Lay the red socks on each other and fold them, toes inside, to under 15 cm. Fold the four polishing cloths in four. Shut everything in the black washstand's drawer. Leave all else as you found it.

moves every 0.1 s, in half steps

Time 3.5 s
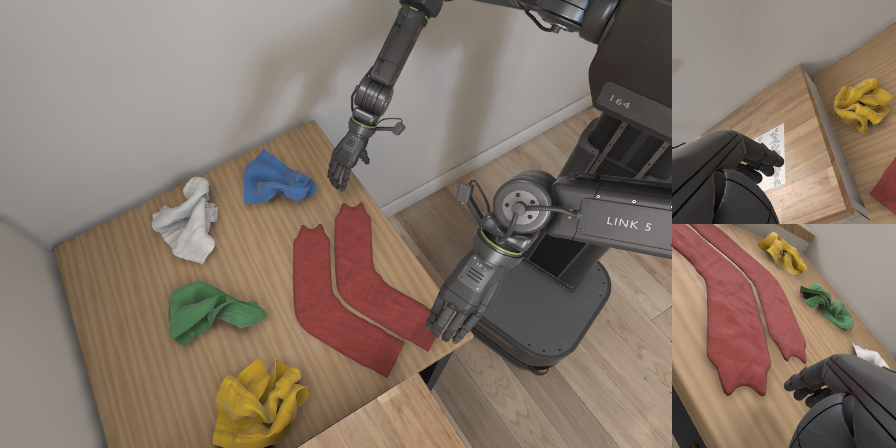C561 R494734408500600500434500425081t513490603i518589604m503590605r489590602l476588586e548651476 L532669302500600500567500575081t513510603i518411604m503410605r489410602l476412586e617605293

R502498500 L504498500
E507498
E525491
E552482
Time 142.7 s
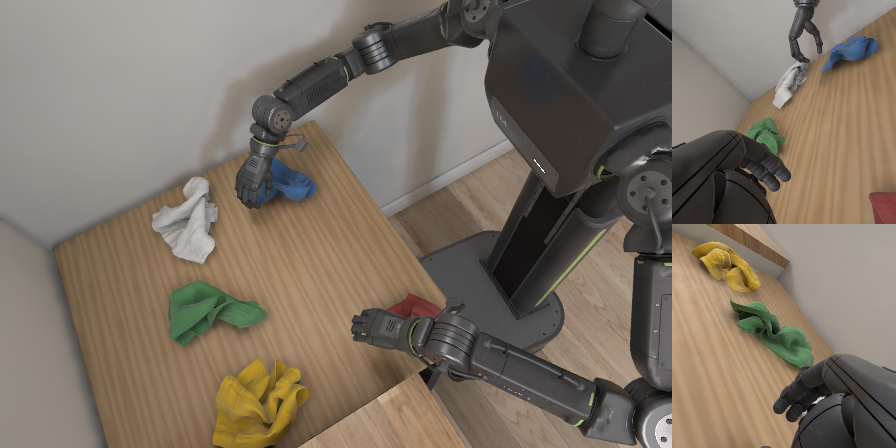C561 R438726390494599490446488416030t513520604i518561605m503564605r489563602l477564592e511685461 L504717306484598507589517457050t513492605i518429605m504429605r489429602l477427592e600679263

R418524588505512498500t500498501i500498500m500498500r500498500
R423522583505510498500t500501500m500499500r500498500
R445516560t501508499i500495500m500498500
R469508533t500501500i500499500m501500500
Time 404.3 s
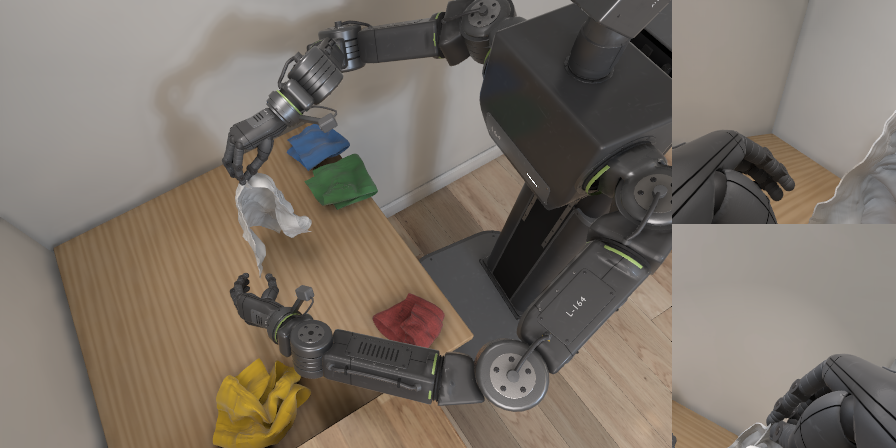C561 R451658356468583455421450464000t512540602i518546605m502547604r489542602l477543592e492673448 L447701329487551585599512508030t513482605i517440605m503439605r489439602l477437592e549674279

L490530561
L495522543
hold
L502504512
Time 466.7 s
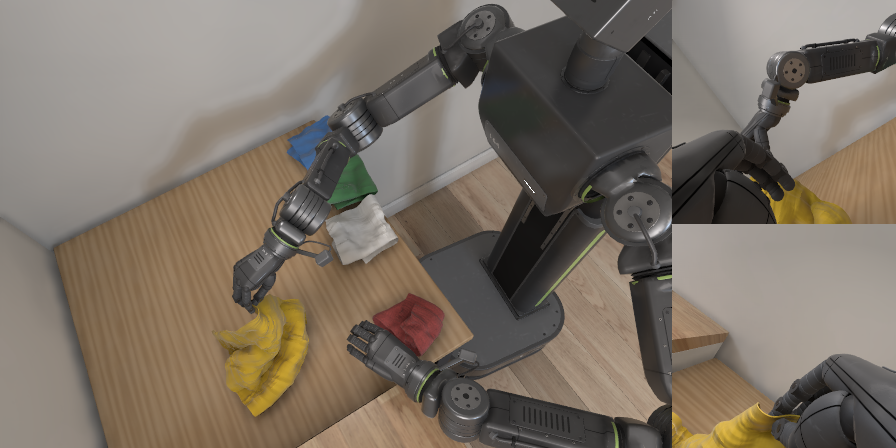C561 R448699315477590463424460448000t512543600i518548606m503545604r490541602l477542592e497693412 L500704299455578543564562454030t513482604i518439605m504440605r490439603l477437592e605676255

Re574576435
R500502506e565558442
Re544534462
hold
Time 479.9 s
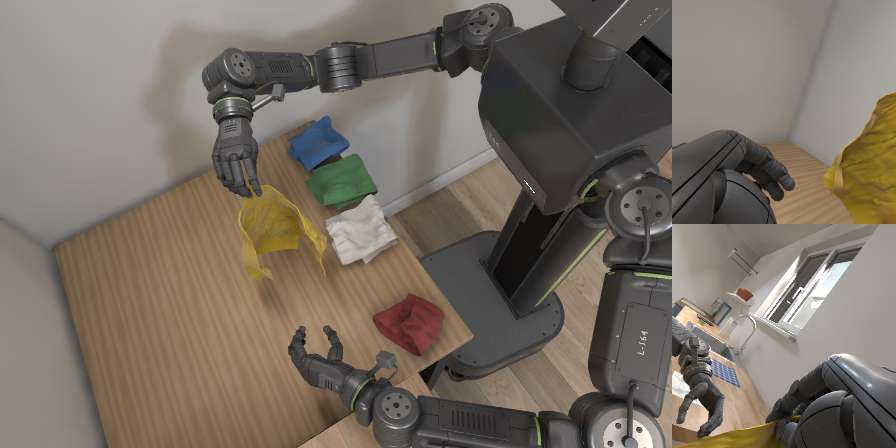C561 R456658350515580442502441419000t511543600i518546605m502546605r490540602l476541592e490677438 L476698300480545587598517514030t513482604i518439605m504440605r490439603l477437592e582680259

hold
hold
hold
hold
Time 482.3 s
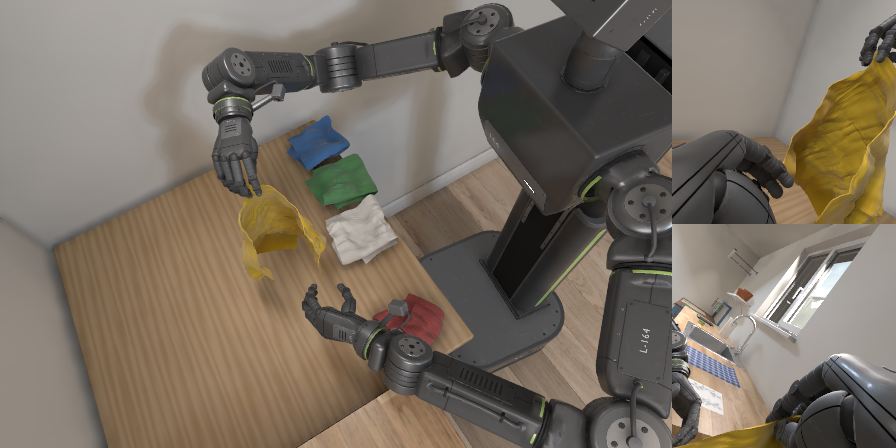C561 R456658350515580442502441419000t511543600i518546605m502546605r490540602l476541592e489677438 L482697319480545587597518514035t512485604i518436605m504437605r489436603l477434592e583675257

hold
hold
hold
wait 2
L496510531
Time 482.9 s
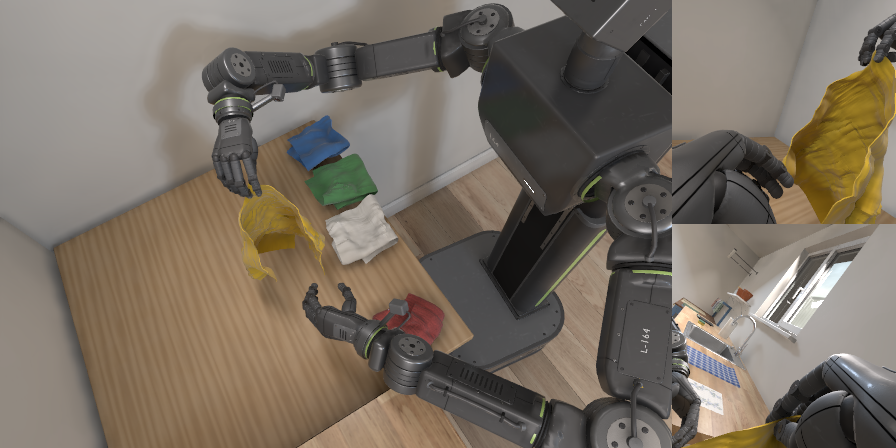C561 R456658350515580442502441419000t511543600i518546605m502546605r490540602l476541592e489677438 L482697320480545587598518514035t512485604i518436605m504437605r489436603l477434592e583675257

L491522559
L487528573
L487528568
L488526560
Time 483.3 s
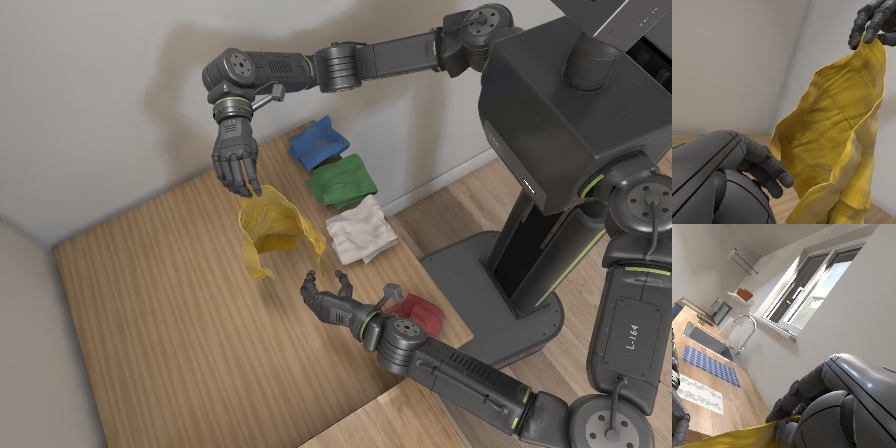C561 R455658350515580442502441419000t511543600i518546605m502546605r490540602l476541592e489677438 L480701329480545587598518514035t512485604i518436605m504437605r489436603l477434592e576674259

L490524550
L494516534
L498508521
hold
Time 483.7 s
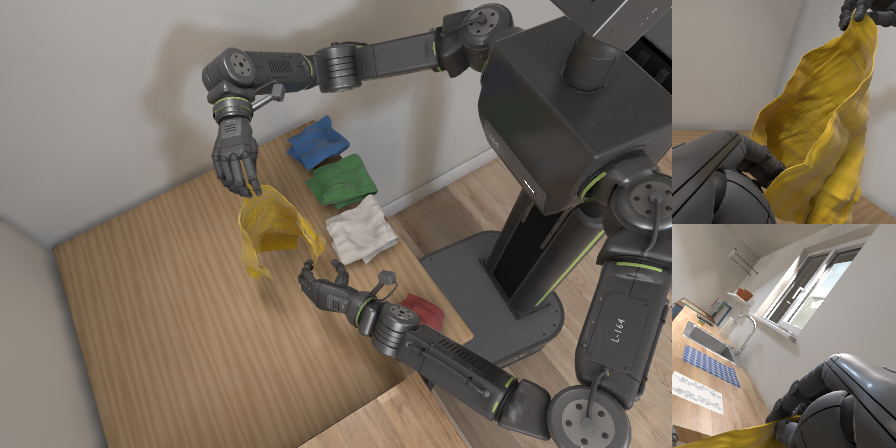C561 R455658350515580442502441419000t511543600i518546605m502546605r490540602l476541592e489677438 L478704335480545587597518514035t512485604i518436605m504437605r489436603l477434592e571672261

Lt500498500i500503500m500502500r500502500l500502500
Lt501495500
Lt500498500i500502500
Lt500494499i500503499m500502499l500501500
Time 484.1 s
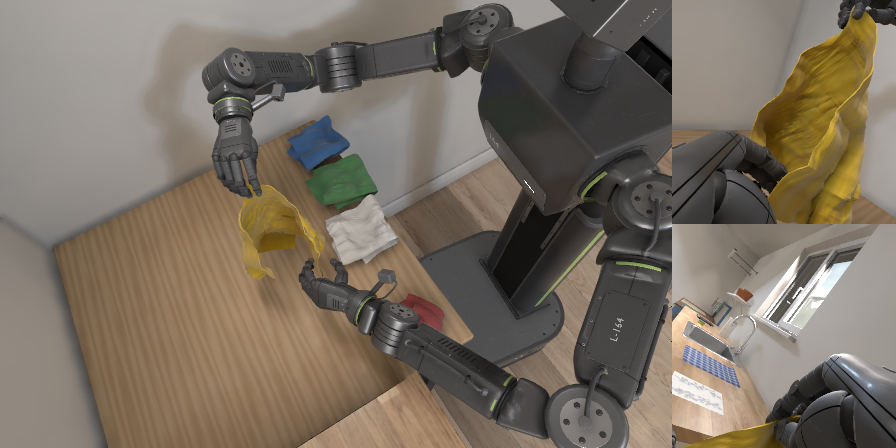C561 R456658350515580442502441419000t511543600i518546605m502546605r490540602l476541592e489677438 L478704335480545587598518514030t513482604i518439605m504439605r490438603l477436592e570671261

Lt500498500i500503500m500503500r500503500l500502500
Lt500496500i500502500m500501500l500503500
Lt500500501m500501500l500502500
Lt500496500i500502500m500501500l500502500
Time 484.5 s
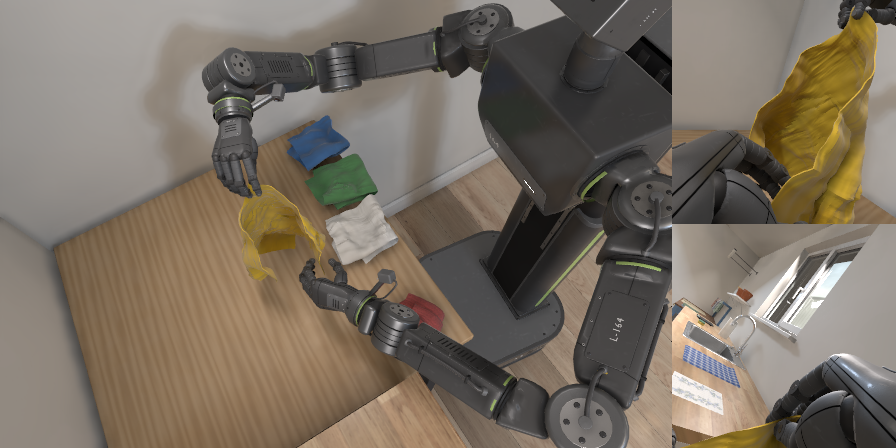C561 R456658350515580442502441419000t511543600i518546605m502546605r490540602l476541592e489677438 L478704335480545587598518514023t513478605i518442605m504441605r490441603l477439592e570671261

Lt500499500m500503500r500503500l500503500
Lt500497499i500501500m500501500
Lt501491498i500504499m500502499
Lt500499500i500501500m499500500
Lt500495499i500503500m500502500r500503500l500503500
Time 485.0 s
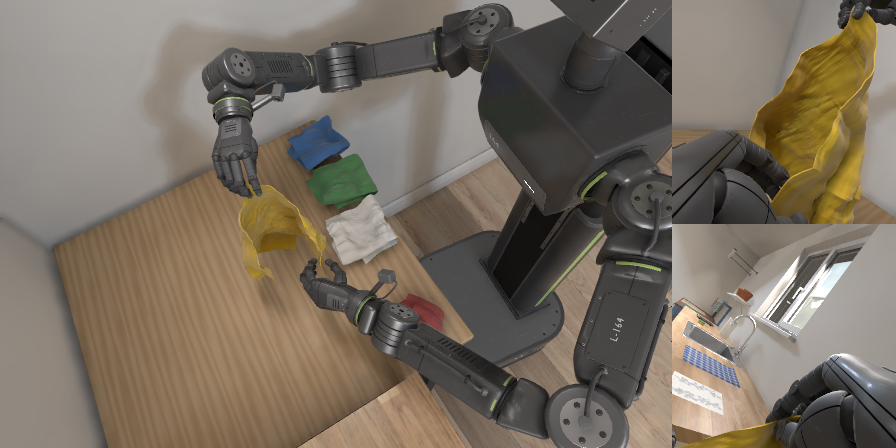C561 R456658350515580442502441419000t511543600i518546605m502546605r490540602l476541592e489677438 L478704335480545587598518514016t513473604i518445605m503443605r490444603l477441592e570671261

Lt499503501i500500501m500501501
Lt500501500m500500501
Lt500493498i500504499m500502499
Lt500499501i500504500m500505500r500503500l500503500
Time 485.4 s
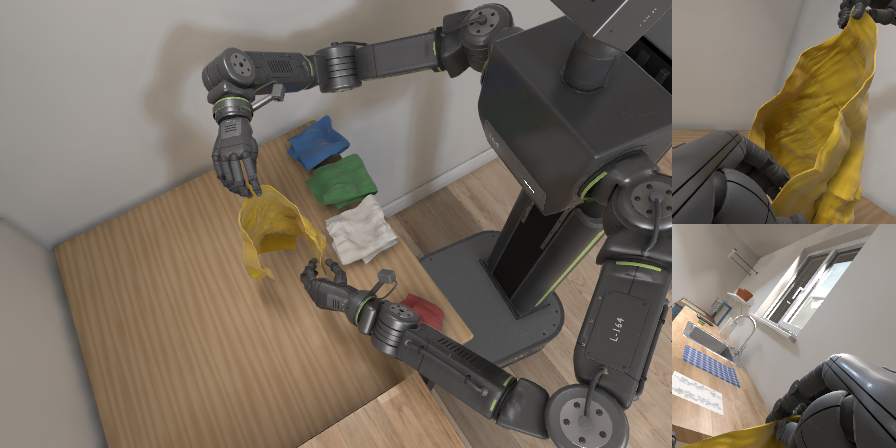C561 R456658350515580442502441419000t511543600i518546605m502546605r490540602l476541592e489677438 L478704335480545587598518514015t513473604i518446605m503444605r490446603l477444592e570671261

Lt500499500i500503499m500502499
Lt501495499i500504499m500503500
Lt500502500i500499500m500501500
Lt500495499i500503500m500502500
Lt499504501i500499501
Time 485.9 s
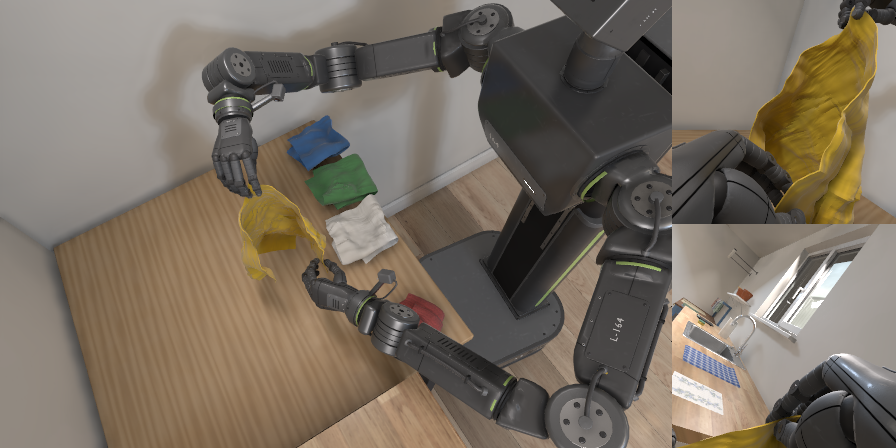C561 R455658350515580442502441419000t511543600i518546605m502546605r490540602l476541592e489677438 L478704335480545587598518514007t513469603i518450605m504448605r490449603l477447592e570671261

Lt500498500i500501500r500503500l500504500
Lt501491497i500504498m500503499r500504500l500505500
Lt502484494i499508497m500505498
Lt502485493i499508497
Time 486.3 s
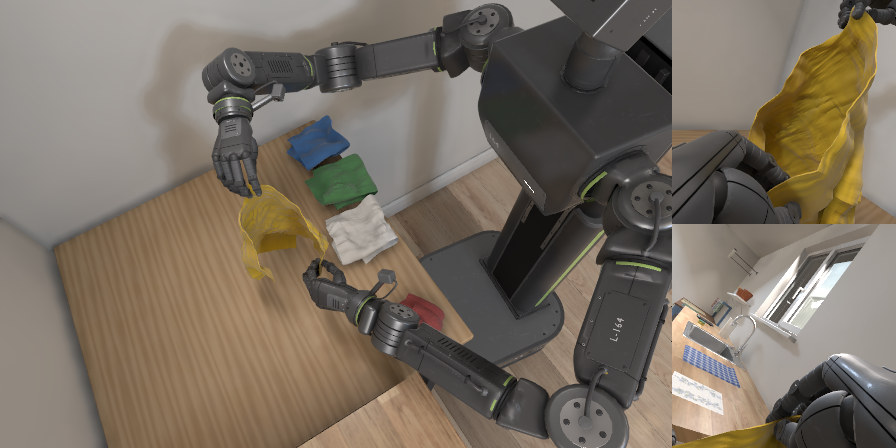C561 R456658350515580442502441419000t511543600i518546605m502546605r490540602l476541592e489677438 L478704335480545587598518514000t513463601i517452604m504452604r490453603l476451592e570671261

Lt501488495m500503499r500501500
Lr500501500l500501500
hold
Li500508497m500503499r500502500
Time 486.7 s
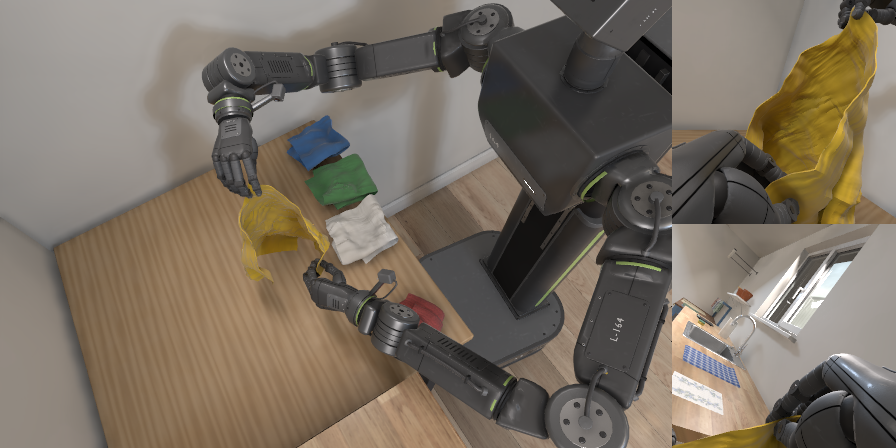C561 R456658350515580442502441419000t511543600i518546605m502546605r490540602l476541592e489677438 L478704335480545587598518514000t513461601i517452604m503452604r490454603l476452592e570671261

Li500509497l500501500
hold
hold
Lt501490495
hold
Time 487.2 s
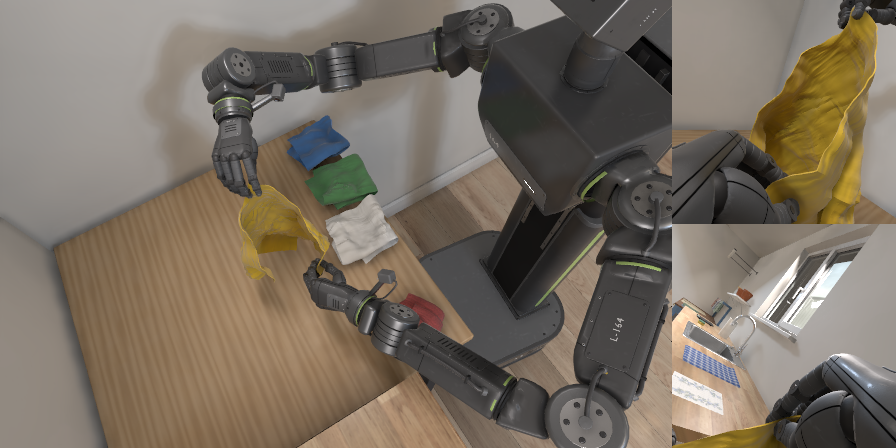C561 R456658350515580442502441419000t511543600i518546605m502546605r490540602l476541592e489677438 L478704335480545587598518514000t513461601i517452604m503453604r490455603l476453592e570671261

R495500502503506499500 L493494495496504500500
R480504507503514497500 L480488485488510502500
R466506510505520498500 L469482476481514503500i500509497
R458506513506524496500 L460480471477516503500
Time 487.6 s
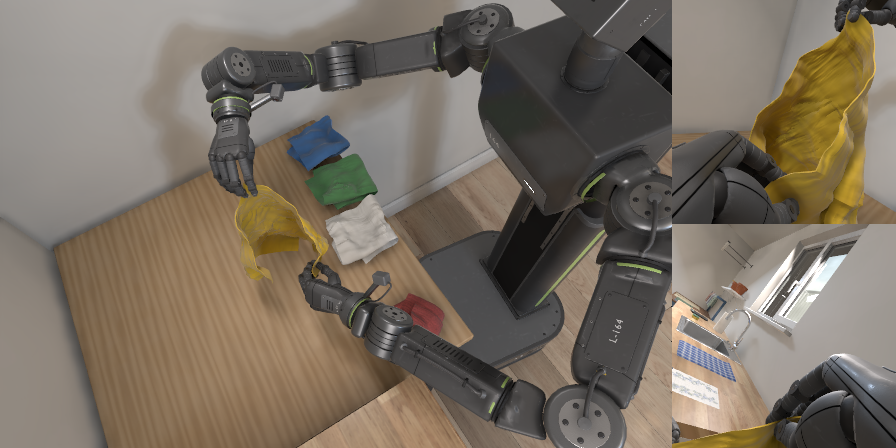C561 R454658350514581442498442419000t511543600i518546605m502546605r490540602l476541592e489677439 L477704334482548586598518510000t513461601i517452604m503453604r490455603l476453592e570674262

R456506512506526496500 L459478468474518505500l500501500
R455506514506528496500 L459478468474518505500m500503499
R457506510503528497500e498488510 L461474469474516506500
R458508507503526497500 L463470470470510509500
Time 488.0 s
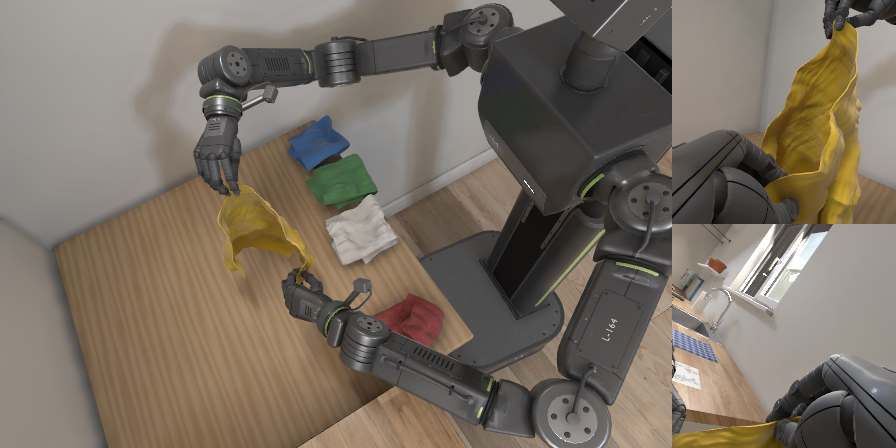C561 R446660352508582444485445418000t511543600i518546605m502546605r490540602l476541592e489676440 L470701329489559580598521498000t513461601i518452605m503453604r490455603l476454592e565675264

R460510503503526497500 L464468468467508512500t501489495r500501500e466460510
R463510500503526497500 L465468468464506513500e468454509
R463510500503524497500 L465468468464504513500e470456509
R462510497503524499500 L465466468464504513500m501503499
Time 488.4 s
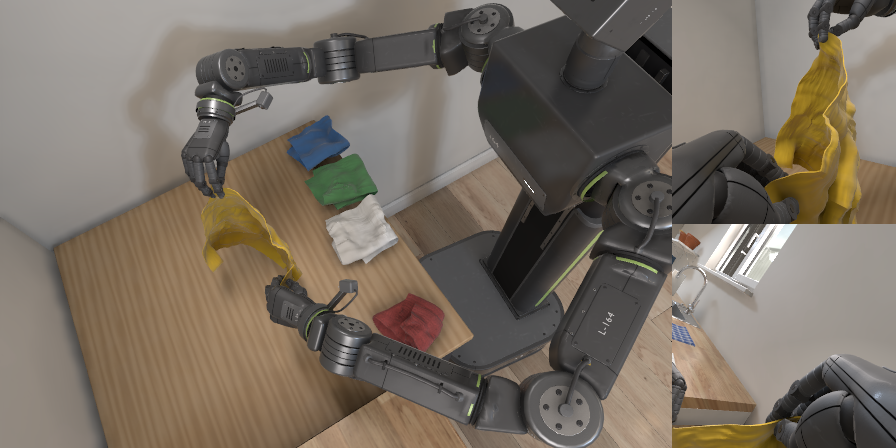C561 R438662352501583445471447420000t511543600i518546605m502546605r490540602l476541592e489674441 L463696323488573567596526488000t514460601i518452605m503453604r490456603l476454592e561668266

R461510499503524499500 L465466468464504513500i499510496
R462510497503524499500 L465466468464504513500
R462512497502524496500 L465468468464504513500
R462512497502526496500 L465468468464504513500
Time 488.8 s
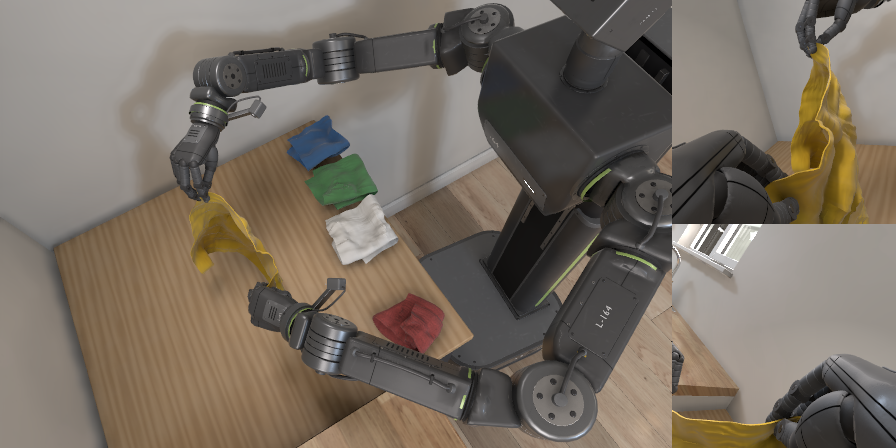C561 R432663352495584446462449423000t511544600i518546605m502546605r490540602l476541592e489673440 L458692318485583554594529481000t513460601i517452605m504453604r490456603l476454592e557663267

R465514496502524496500 L467470469469496511500
R466520494502522496500 L469470470478482511500
R467528491502522496500 L470472468485470511500
R469530487502520494500 L473472467491464511500
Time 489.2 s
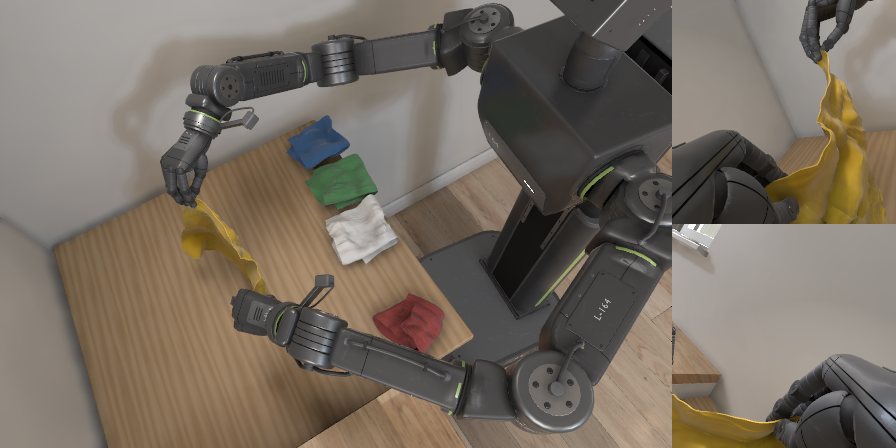C561 R426666352491585448451450428000t511544600i518546605m502546605r490540602l476541592e488673438 L452688312478589540593532480000t513460601i517452605m504453604r490456603l476454592e555657269

R469532487502520494500 L473472467493460512500e497452503
R469532487502520494500 L473472467494460510500e495452507
R467532486502520494500 L472472469494460510500
R467532486502520496500 L472472469494460510500
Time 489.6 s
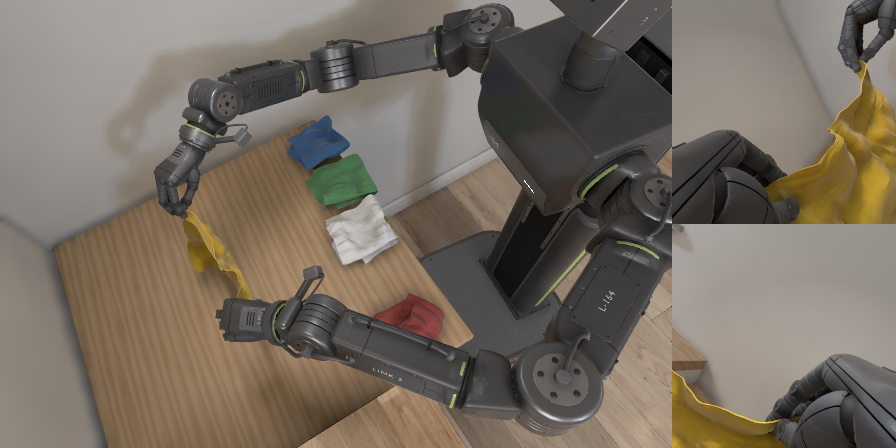C561 R420672349488586450441453434000t511544600i518546605m502546605r490540602l476541592e488674435 L446684306464589528593537501000t514460601i517452605m504453604r490456603l476454592e554650269

R467532486502520496500 L472472469495460513500
R469532487502522494500 L472472469495460513500
R477526488502518496500 L476476475495466511500
R485516494
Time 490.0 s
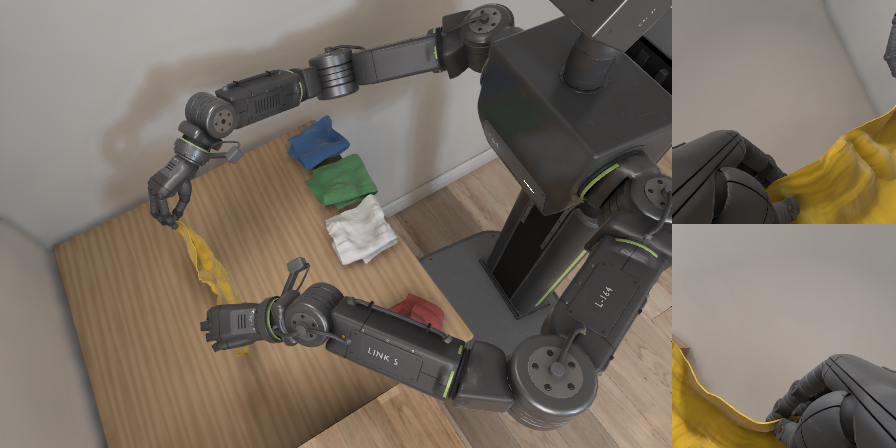C561 R414678347485587452433456441000t511544600i518546605m502546605r490540602l476541592e488674430 L441680301455587517589542518000t514460601i517452605m504453604r490456603l476454592e553649271

L494492493
hold
hold
hold
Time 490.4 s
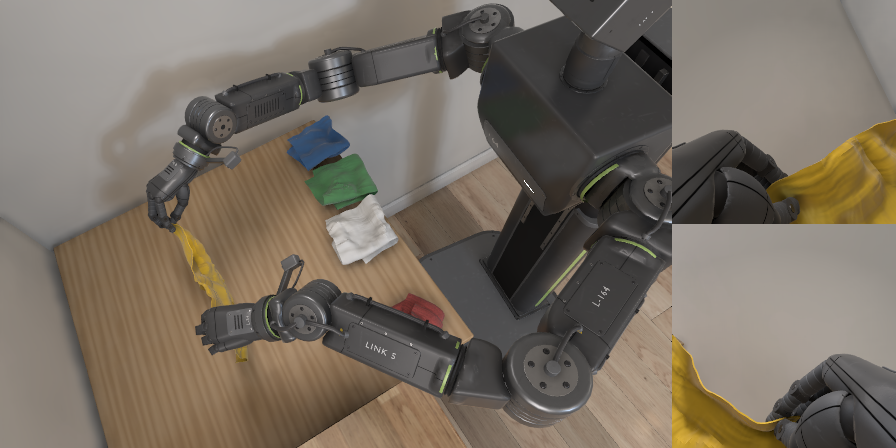C561 R413679347484587453431456442000t511544600i518546605m502546605r490540602l476541592e488674430 L440679300452587515587544522000t514460601i517452605m504453604r490456603l476454592e552650271

hold
hold
R504498500
hold
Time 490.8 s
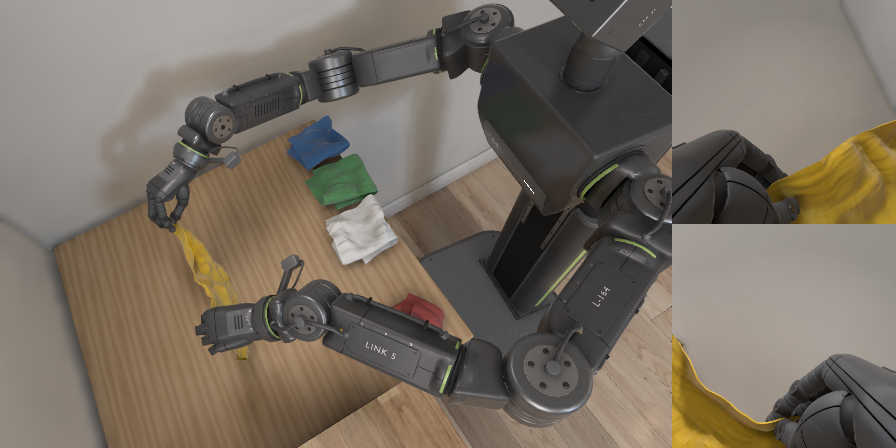C561 R413679347484587453431456442000t511544600i518546605m502546605r490540602l476541592e488674429 L440679299452587515587544522000t514460601i517452605m504453604r490456603l476454592e552650271

hold
hold
hold
hold
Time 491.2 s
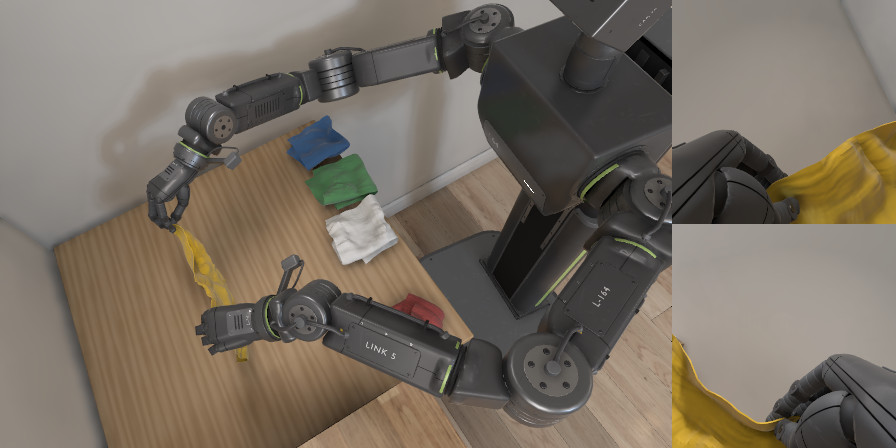C561 R413679346484587453431456442000t511544600i518546605m502546605r490540602l476541592e488674429 L440679300452587515587544522000t514460601i517452605m504453604r490456603l476454592e552650271

hold
Re503514482
Re507530466
R504498500e512542451
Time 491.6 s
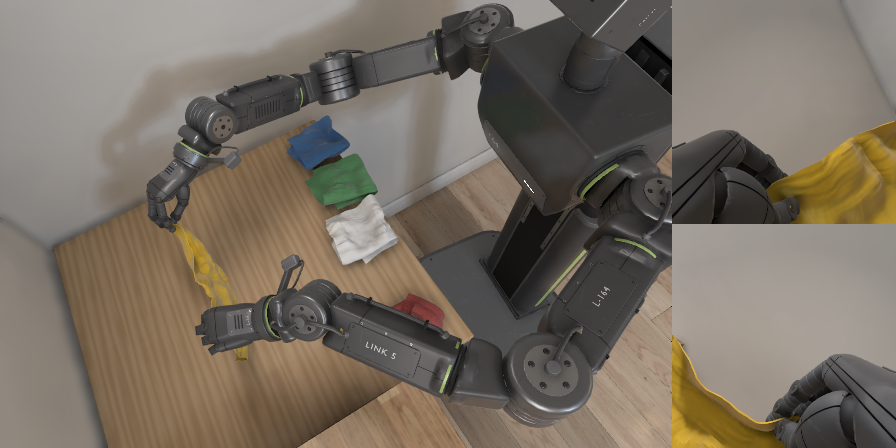C561 R413679346484587453431456442000t511544600i518546605m502546605r490540602l476541592e488676428 L440679300452587515587544522000t514460601i517452605m504453604r490456603l476454592e552650271

Re516544441
Re518542436
Re520536430
Re520530430
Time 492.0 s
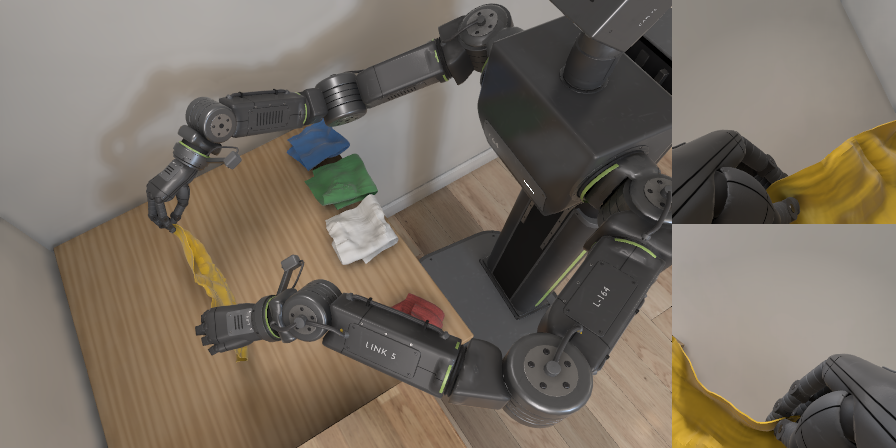C561 R413678346484587453432456442000t511544600i518546605m502546605r490540602l476541592e491683419 L440679299452587515587544522000t514460601i517452605m504453604r490456603l476454592e552650271

hold
hold
R501500503
hold
